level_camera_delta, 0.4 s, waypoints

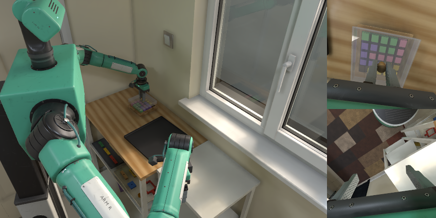R 53 835 638, 0 100 0, -25 0 97, 110. L -144 1049 1515, -1 100 -1, -64 0 77, 19. Base. Camera 1129, 0 60 80, 100 0 0

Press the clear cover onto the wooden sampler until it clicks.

R500500500 L499504500500500500490 B500500500
